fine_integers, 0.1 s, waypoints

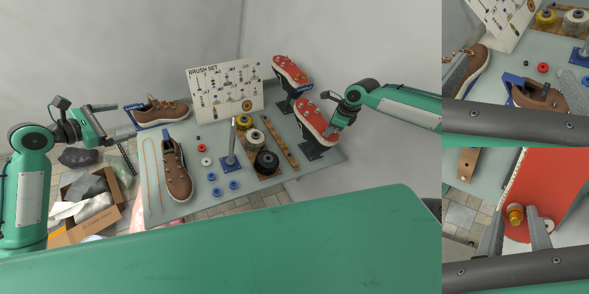R 492 -542 196, 1 -1 -100, 71 -70 1, 27. L 550 230 353, 55 -71 -44, -83 -47 -29, 110. Base. Camera 124 -14 766, 54 -10 -83, -18 -98 0
49205,-54229,19596,28864,12125,177,2738,54999,23009,35291,19829,-14097,14539,11000,0,0,0

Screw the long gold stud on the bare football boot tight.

49273,-54133,19461,22302,21940,112,2738,55005,23096,35280,19818,-14091,14557,11000,10,62,1
